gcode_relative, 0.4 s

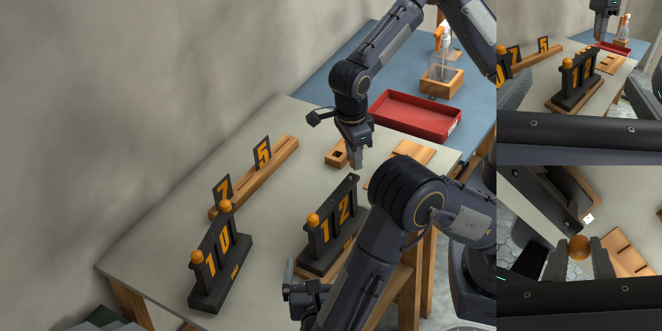R 411 -23 190, -1 -1 -100, 61 -79 0, 25. L 373 334 240, 29 -95 -12, -96 -29 0, 110. Base. Camera 56 1143 1259, 36 -67 -65, -92 -37 -13

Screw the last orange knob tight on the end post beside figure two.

T1 G91 G1 X3.7 Y19.6 Z-8.3 A-0.1 B-0.1 C14.3 S0.3
T2 G91 G1 X0.0 Y0.4 Z-0.1
